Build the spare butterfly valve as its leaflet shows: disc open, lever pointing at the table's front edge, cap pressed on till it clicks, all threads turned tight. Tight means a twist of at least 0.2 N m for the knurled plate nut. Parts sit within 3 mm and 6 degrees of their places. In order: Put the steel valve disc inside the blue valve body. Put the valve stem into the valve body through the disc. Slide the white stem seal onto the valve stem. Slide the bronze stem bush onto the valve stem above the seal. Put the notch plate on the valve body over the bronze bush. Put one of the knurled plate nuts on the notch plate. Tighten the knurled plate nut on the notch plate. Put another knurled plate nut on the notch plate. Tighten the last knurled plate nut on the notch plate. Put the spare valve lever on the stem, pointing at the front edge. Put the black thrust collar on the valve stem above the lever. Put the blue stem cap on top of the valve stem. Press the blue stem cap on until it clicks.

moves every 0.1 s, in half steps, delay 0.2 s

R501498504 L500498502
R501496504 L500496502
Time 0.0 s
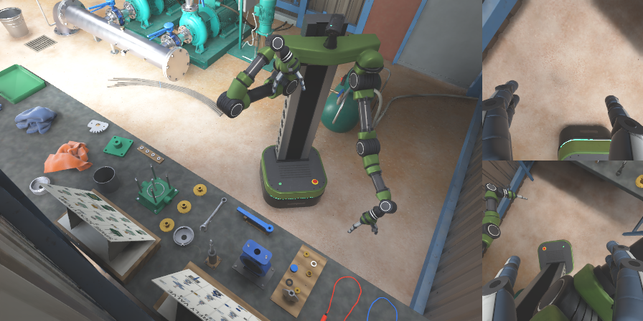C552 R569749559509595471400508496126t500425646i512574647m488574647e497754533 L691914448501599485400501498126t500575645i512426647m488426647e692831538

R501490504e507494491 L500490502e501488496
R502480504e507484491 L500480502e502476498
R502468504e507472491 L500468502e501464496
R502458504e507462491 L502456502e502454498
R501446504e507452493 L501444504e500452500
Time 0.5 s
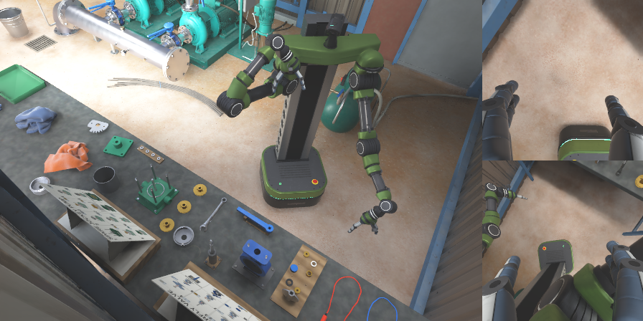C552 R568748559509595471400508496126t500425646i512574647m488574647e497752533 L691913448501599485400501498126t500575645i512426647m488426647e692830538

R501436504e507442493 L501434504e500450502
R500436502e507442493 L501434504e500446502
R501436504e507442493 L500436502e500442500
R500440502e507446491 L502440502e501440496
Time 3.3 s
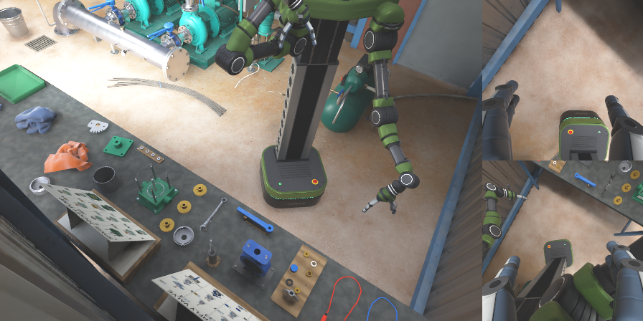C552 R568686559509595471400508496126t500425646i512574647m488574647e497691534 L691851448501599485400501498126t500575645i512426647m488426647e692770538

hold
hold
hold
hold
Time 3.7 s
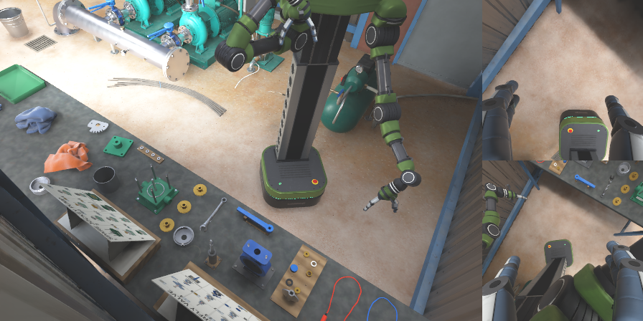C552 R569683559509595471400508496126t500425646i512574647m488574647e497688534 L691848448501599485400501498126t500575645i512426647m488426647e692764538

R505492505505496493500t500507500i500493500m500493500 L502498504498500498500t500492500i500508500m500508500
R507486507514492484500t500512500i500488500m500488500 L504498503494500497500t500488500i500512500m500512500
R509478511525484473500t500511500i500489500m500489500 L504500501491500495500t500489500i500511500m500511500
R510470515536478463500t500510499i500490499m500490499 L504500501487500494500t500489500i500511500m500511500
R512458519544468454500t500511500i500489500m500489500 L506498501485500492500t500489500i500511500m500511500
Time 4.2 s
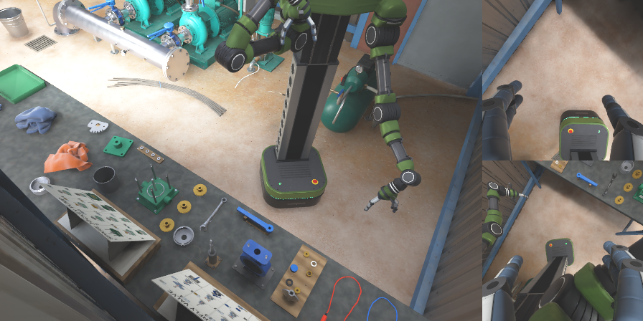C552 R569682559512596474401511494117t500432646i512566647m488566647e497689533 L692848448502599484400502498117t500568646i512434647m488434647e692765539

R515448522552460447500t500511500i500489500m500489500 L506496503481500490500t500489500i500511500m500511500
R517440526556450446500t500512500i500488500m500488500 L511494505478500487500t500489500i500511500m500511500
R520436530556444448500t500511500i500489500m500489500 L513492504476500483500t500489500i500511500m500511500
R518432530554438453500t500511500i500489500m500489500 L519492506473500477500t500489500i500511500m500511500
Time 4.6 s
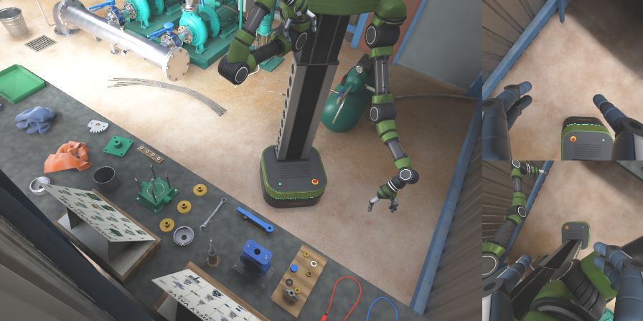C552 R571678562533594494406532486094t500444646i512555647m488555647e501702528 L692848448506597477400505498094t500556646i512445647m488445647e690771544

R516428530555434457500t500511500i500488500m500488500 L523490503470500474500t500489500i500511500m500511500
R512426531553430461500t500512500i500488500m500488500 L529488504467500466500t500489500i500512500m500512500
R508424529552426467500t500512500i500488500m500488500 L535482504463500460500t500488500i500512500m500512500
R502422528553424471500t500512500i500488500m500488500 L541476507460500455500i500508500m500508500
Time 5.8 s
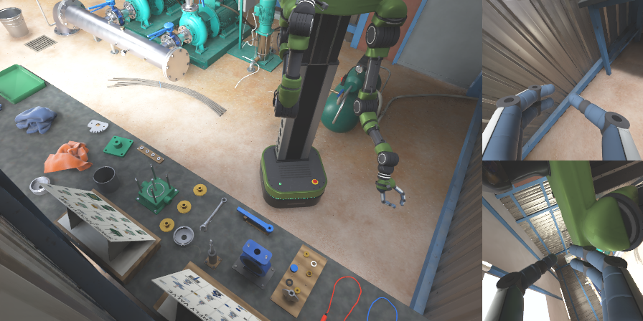C552 R570638574509519598470594484018t500484642i512518645m488518645e559729506 L709837449552551432421559483020t500517643i512480645m488480645e682789577

R382464398597488489500 L521432523468512440500
R388494383595488488500 L515432526468514440500
R397518374595486486500 L512430529470514439500
R408542369591482484500 L508430531470514439500
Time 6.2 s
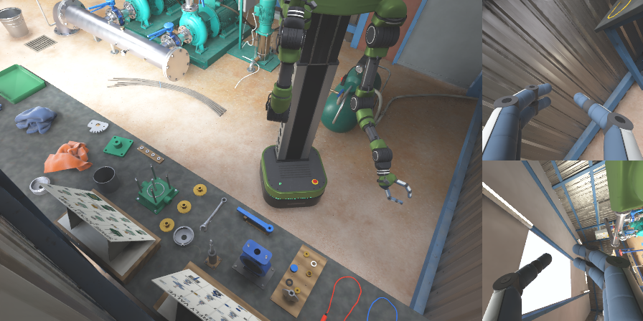C552 R550623562492464593476591533031t500475645i512523647m488523647e550744514 L714825452560514421446579473034t500526645i512475647m488475647e680791586

R420560365588480483500 L502430534472514439500
R430576366584478481500 L494430535474516439500
R440588367580476482500 L488432536474518439500
R451602371576474482500 L485436538476518439500
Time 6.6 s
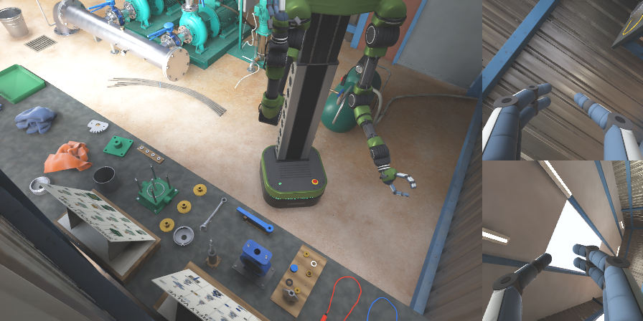C552 R536625542482428567478569569031t500475645i512523647m488523647e546765531 L716814455554485417469588463034t500526646i512475647m488475647e680792594

R462610374572474483500 L479438541476518441500
R474620380568474483500 L475440544478518438500
R483626387566472483500 L471442544478520438500
R492632392566472481500 L467448545480520438500
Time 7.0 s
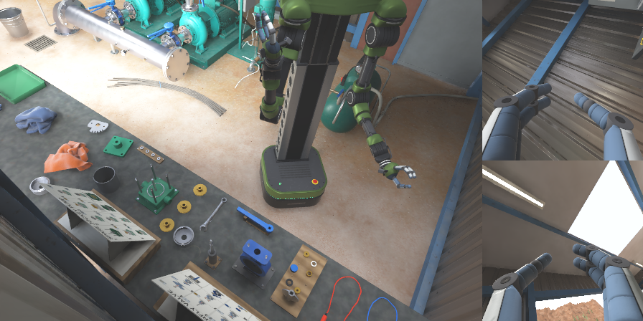C552 R525642517465408520471531590031t500475645i512523647m488523647e550779549 L713802462533455417498587452034t500526646i512475647m488475647e679793600

R499636399564470482500 L465452545480522438500
R508642404562470482500 L461458545482522438500
R515646411558470484500 L460462546484522438500
R522650419558470484500 L456470546486522437500
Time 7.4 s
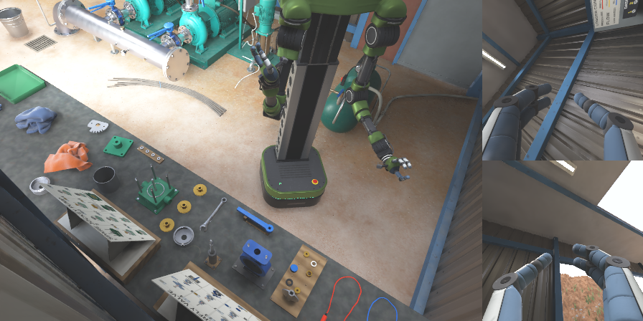C552 R522663497456412480458500591031t500475645i512523647m488523647e556787563 L707793469505439421521578441034t500526646i512475647m488475647e678793604

R529652426556468485500 L456476548486522437500
R536654435556468485500 L456480548486524437500
R541656442554466483500 L458486548488524439500
R548656449552466483500 L458492548490526439500
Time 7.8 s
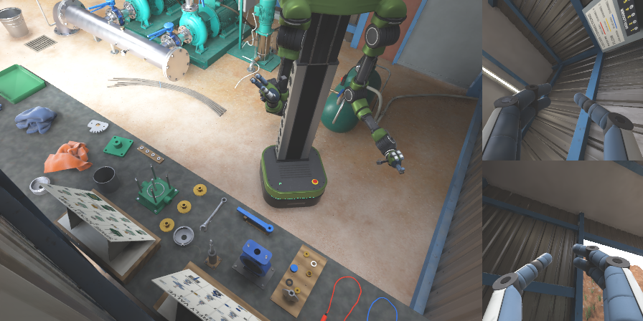C552 R525688482455428446443477579031t500475645i512523647m488523647e561791576 L699787476473436428538562431034t500526646i512475647m488475647e677793607

R553658457552464483500 L460496548490526439500
R560658466552464483500 L462500547492526437500
R563658474550462483500 L466504547494526436500
R568656483550462483500 L470508546494526438500
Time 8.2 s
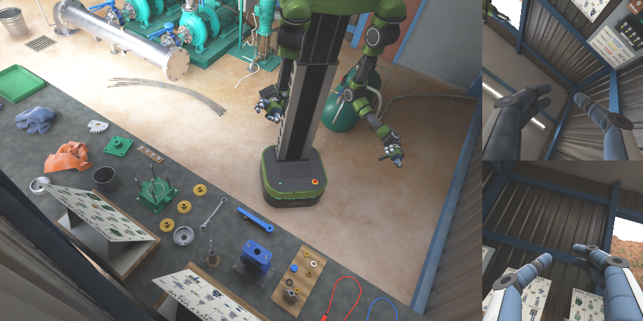C552 R533714472462452420427463557031t500475645i512523647m488523647e564792585 L691786484443447437546543422034t500526646i512475647m488475647e676793608

R574656493548460484500 L474512548496526438500
R579652502548460484500 L476512547498528438500
R582650512548458482500 L480512547498528438500
R586646523548458482500 L484514548500530437500
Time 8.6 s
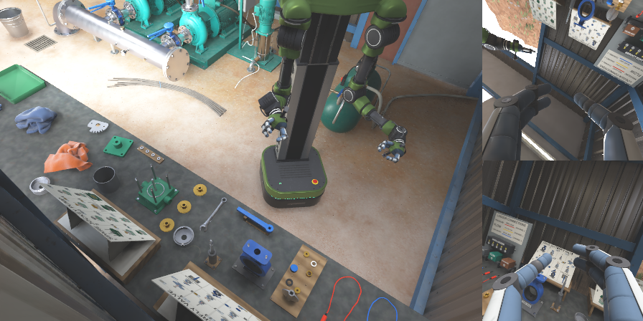C552 R544740468478480405414458529031t500475645i512523647m488523647e567793592 L685788491420470448546523415034t500526646i512475647m488475647e676793608

R589642533548456480500 L486514548500530439500
R592640545546454480500 L490514550502530439500
R594634554546452480500 L492514549504530439500
R595626566544450478500 L495512551506530439500
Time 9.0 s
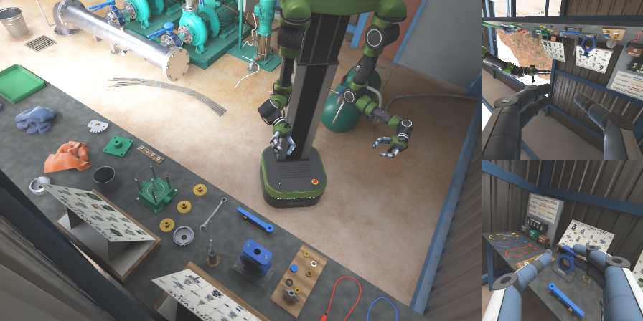C552 R558765470500508400407464497031t500475645i512523647m488523647e569793598 L682791499407500462538508408034t500526646i512475647m488475647e676793606

R596618574543448476500 L499512553506530441500
R589600579539450477500 L500510550507528447500
R578584577536454479500 L502506544506526453500
R561562567528464482500 L501504536505520463500
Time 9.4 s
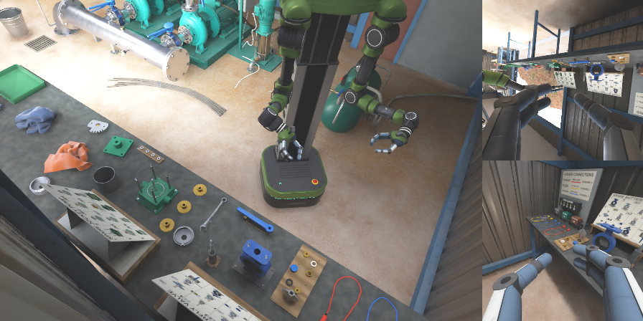C552 R575787480529530409409480465031t500475645i512523647m488523647e571792602 L680794507408533478523500403034t500526646i512475647m488475647e677793605

R545544553521472487500 L502502528504516471500
R527524535511482493500 L500500518
L501500510503506492500
hold
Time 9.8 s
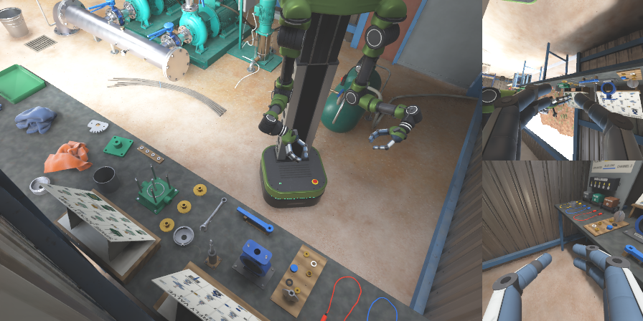C552 R586799491551540424418497443031t500475645i512523647m488523647e572792604 L681796514416554490511500401034t500526646i512475647m488475647e678793604

hold
hold
L498498502
hold
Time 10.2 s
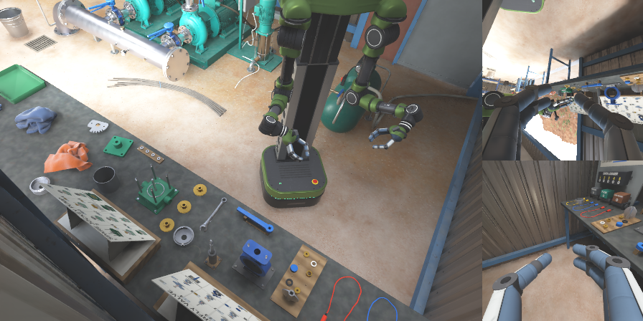C552 R588801494555541427420500440031t500475645i512523647m488523647e572792604 L681796515418557493509501400034t500526646i512475647m488475647e679793603

hold
R499498504
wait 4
B504501497
B510502492
B517503485
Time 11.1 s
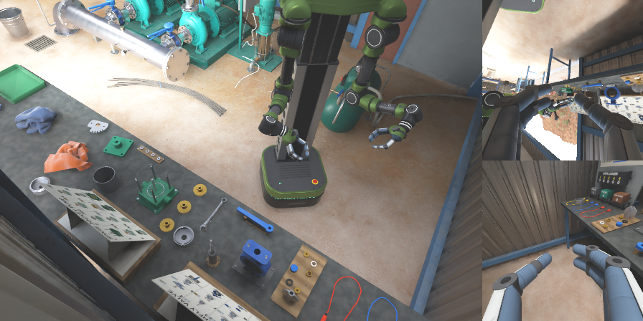C552 R588801494555541427420500440031t500475645i512523647m488523647e572792604 L681796515418557493509501400034t500526646i512475647m488475647e679793603

R501502496502500500500 B524504480
B531506474
B537507469
B543507464
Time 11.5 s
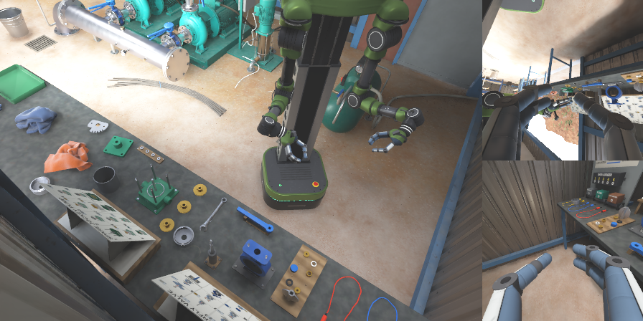C552 R585800490552541425418500443031t500475645i512523647m488523647e573792599 L678795507418557496505500400034t500526646i512475647m488475647e680793594

B548508460
B552508456
R498500498 B556509452
B560509450
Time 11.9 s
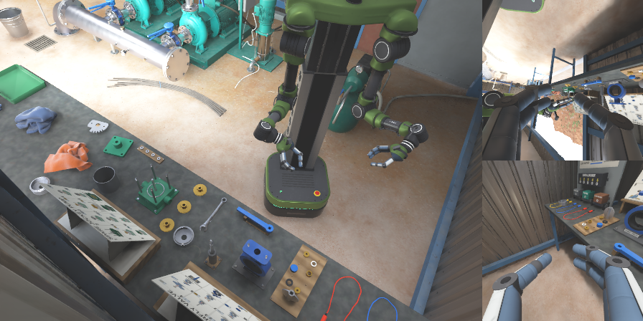C552 R577801478545541421413500451031t500475645i512523647m488523647e575792587 L672796487418557504496500400034t500526646i512475647m488475647e681793570

B562510448
B564510446
B565510445
B565509446
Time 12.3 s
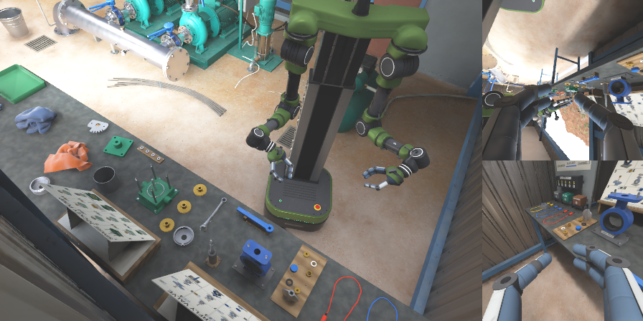C552 R563801461533541415407500464031t500475645i512523647m488523647e576792569 L658796456420557516481501402034t500526646i512475647m488475647e679793537

B563509447
B562509448
B560509449
B557509452
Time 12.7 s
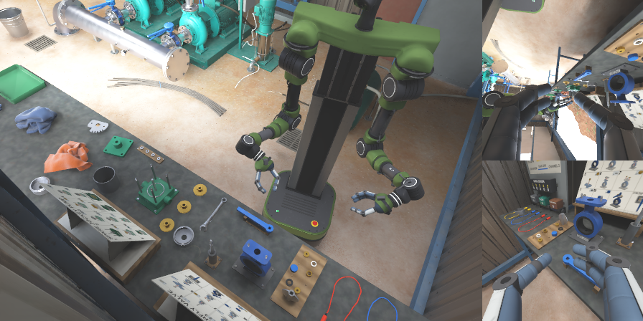C552 R541801443517541410402500482031t500475645i512523647m488523647e574792549 L633796420424557530463501407034t500526646i512475647m488475647e670793501

B552509455
B548508459
B543507464
B538506469
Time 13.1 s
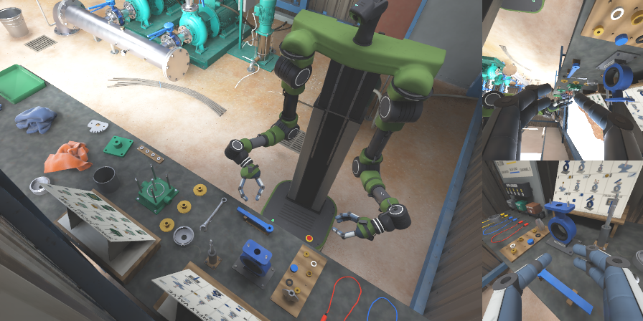C552 R523801433505541409400500495031t500475645i512523647m488523647e570792532 L612796399428557540452501412034t500526646i512475647m488475647e658793470

B531506474
B524505479
B518503485
B511502491
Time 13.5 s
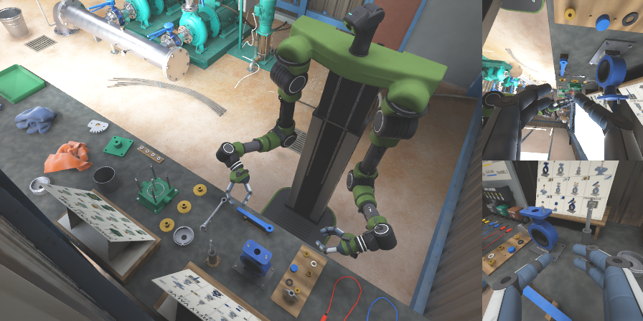C552 R508801427495541409400500505031t500475645i512523647m488523647e566792521 L593796383433557547443501418034t500526646i512475647m488475647e647793451

hold
hold
L502500502
L498510486
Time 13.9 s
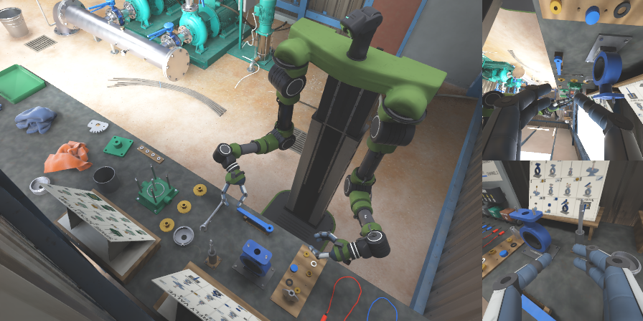C552 R502801425492541409400500509031t500475645i512523647m488523647e565792518 L586796378435557550439501420034t500526646i512475647m488475647e643793445

L495524464
L492544437
L491558414500498500500
L489570399
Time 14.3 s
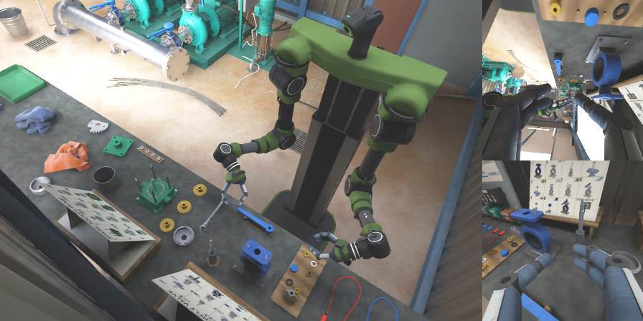C552 R503801425492541409400500509031t500475645i512523647m488523647e564792518 L586797377435557550440501420034t500526646i512475647m488475647e643793444

L490576390498496500500
L489580386
L489580386
L487580385498496500500
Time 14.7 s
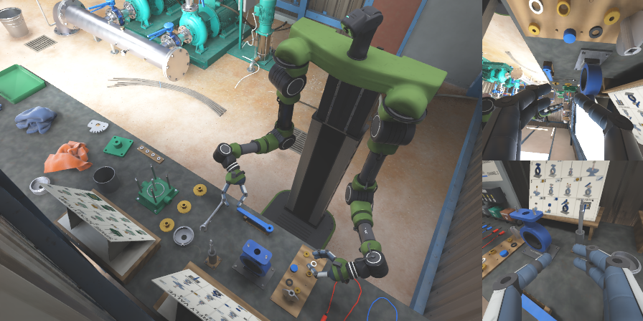C552 R503801425492541409400500509031t500475645i512523647m488523647e564792518 L584808361434557550440501420034t500526646i512475647m488475647e642792432

L485580387
L482580395
L478578410498496498500
L473566445
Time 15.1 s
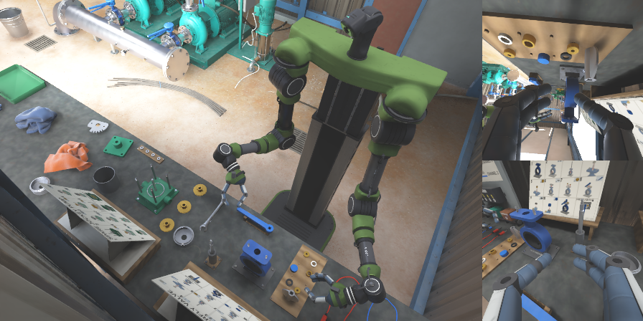C552 R503801425492541409400500509031t500475645i512523647m488523647e564792518 L582821342433556549441500419034t500526646i512475647m488475647e640787415

L471550478
L478530499
hold
L495502505
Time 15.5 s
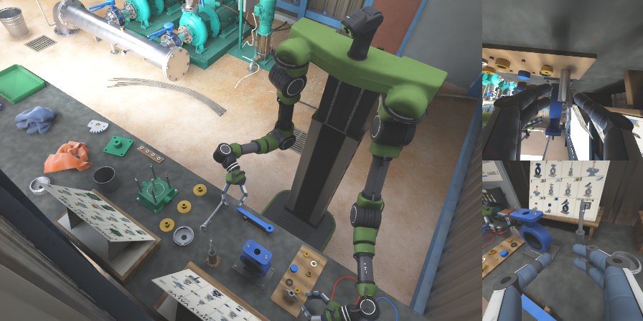C552 R503801425492541409400500509031t500475645i512523647m488523647e564792518 L578833331433557548442500419034t500526646i512475647m488475647e637782402

hold
hold
hold
hold
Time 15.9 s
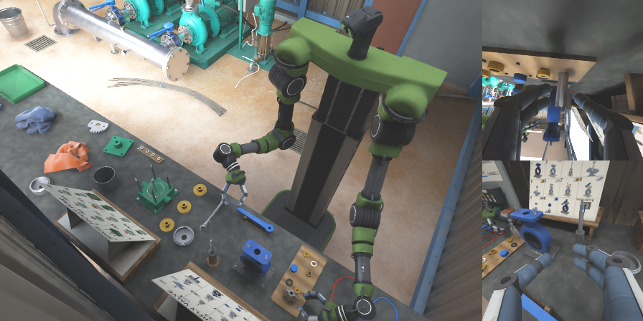C552 R503801425492541409400500509031t500475645i512523647m488523647e564792518 L576834331433557547442500418034t500526646i512475647m488475647e637781402

hold
hold
hold
L500496502
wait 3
L493506511
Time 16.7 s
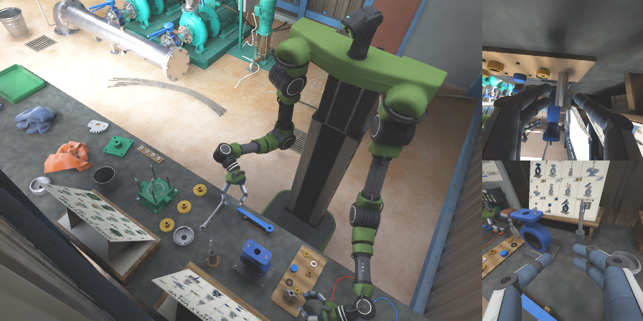C552 R503801425492541409400500509031t500475645i512523647m488523647e564792518 L576834331433557547442500418034t500526646i512475647m488475647e637782402

L486512518
L479520525
L475522525
L475522523
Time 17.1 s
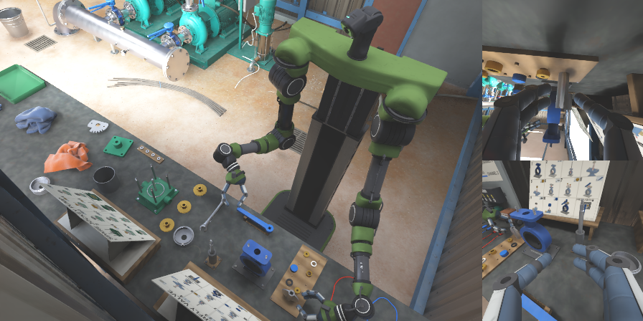C552 R503801425492541409400500509031t500475645i512523647m488523647e564792518 L575835332433557547442500418034t500526646i512475647m488475647e636782403

L478518519
hold
L493504509
hold
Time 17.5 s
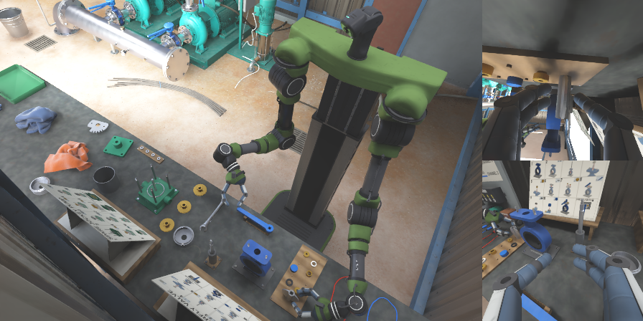C552 R503801425492541409400500509031t500475645i512523647m488523647e564792518 L571839336433557547442500418034t500526646i512475647m488475647e635783405

hold
hold
L500500502t500496500i500504500m500504500
Lt500495500i500505500m500505500
Lt500495500i500505500m500505500
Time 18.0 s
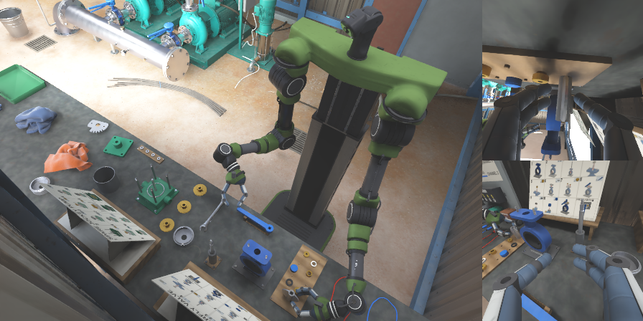C552 R503801425492541409400500509031t500475645i512523647m488523647e564792518 L570839336433557547442500418034t500526646i512475647m488475647e635783406

Lt500495500i500505500m500505500
Lt500495500i500505500m500505500
Lt500495500i500505500m500505500
Lt500495500i500505500m500505500
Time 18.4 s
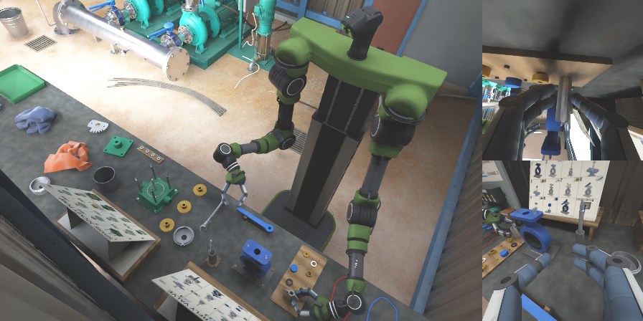C552 R503801425492541409400500509031t500475645i512523647m488523647e564792518 L570840336433557547442500418022t500520646i512481647m488481647e635783406

Lt500495500i500505500m500505500
Lt500499500i500505500m500505500
Lt500501500i500505500m500505500
Li500505500m500505500
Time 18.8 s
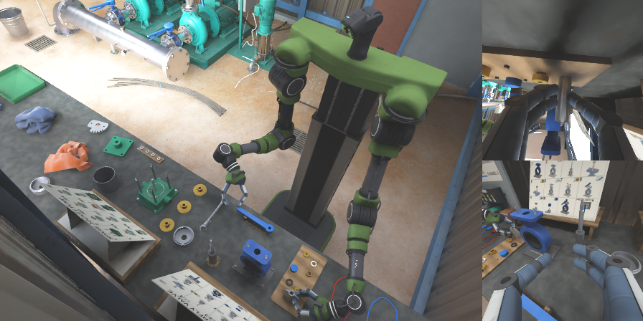C552 R503801425492541409400500509031t500475645i512523647m488523647e564792518 L570840336433557547442500418010t500514646i512487647m488487647e635783406

Li500505500m500505500
Li500506500m500506500
Lt500492497i500505497m500505497
Lt500482492i500511494m500512494
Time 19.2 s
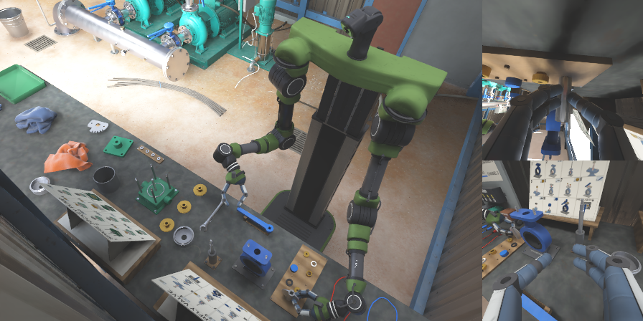C552 R503801425492541409400500509031t500475645i512523647m488523647e564792518 L570840336433557547442500418007t500516646i512492647m488492647e635783406

Lt500474486i500516490m500518489
Li500518490m500519490
L500496502t500476487i500520489m500520489
L500480502i500521489
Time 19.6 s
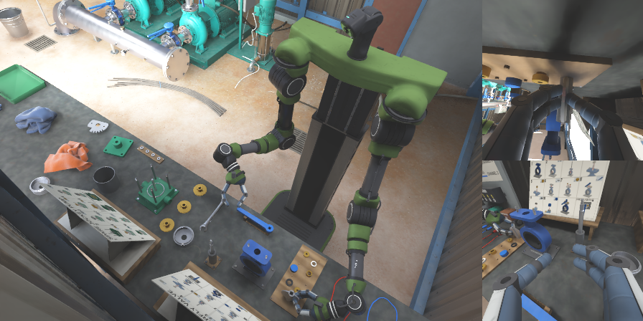C552 R503801425492541409400500509031t500475645i512523647m488523647e564792518 L570840336433557547442500418002t500512644i512493646m488493646e635783406

L500462502498500500500t500476487m500521489
L501442506494494503500t500475486i500522488m500522488
L504436514491486507500
L507446523485476510500
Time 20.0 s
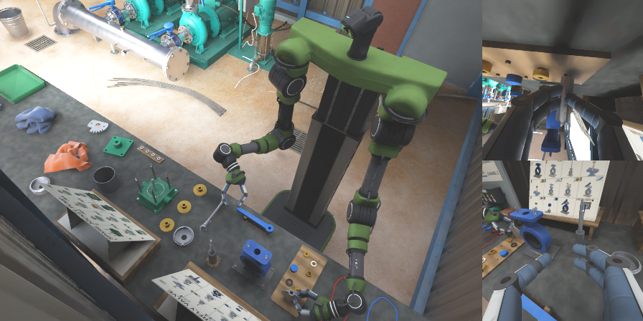C552 R503801425492541409400500509031t500475645i512523647m488523647e564792518 L570838336433558547442500418001t500512644i512494646m488493646e635784406

L510462531480468515500
L511476535478464517500
L511482539480460519500
L512484543482458520500
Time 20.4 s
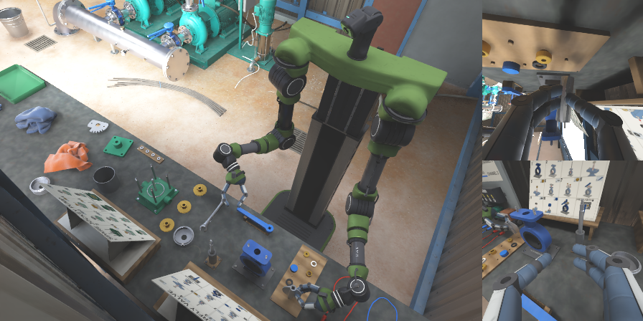C552 R503801425492541409400500509031t500475645i512523647m488523647e564792518 L571829339425557532454490412001t500512644i512494646m488493646e638788418

L510488547486456520500
L507488552490454519500
L505488556492454519500
L504488562494454519500
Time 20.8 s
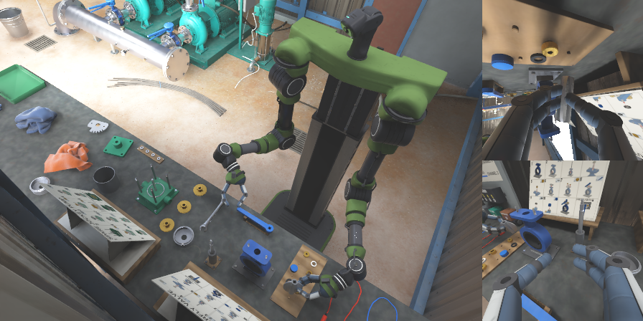C552 R503801425492541409400500509031t500475645i512523647m488523647e564792518 L572827345414551508478477405001t500512644i512494646m488493646e642792439

L501490566499454520500
L498492575501454520500
L493492584503454520500
L486494593506454517500
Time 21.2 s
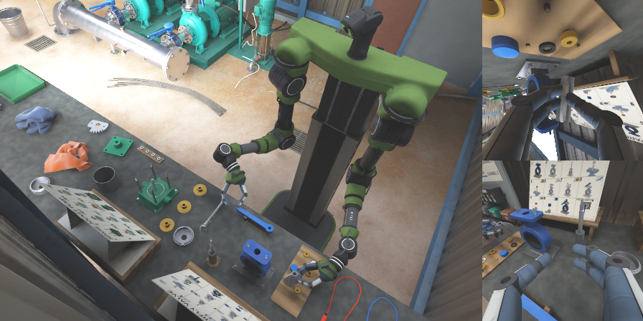C552 R503801425492541409400500509031t500475645i512523647m488523647e564792518 L572825354411542484505474404001t500512644i512494646m488493646e647792459

L477496602510454515500
L467500605513458510500
L457502604517460508500
L446506598519460506500
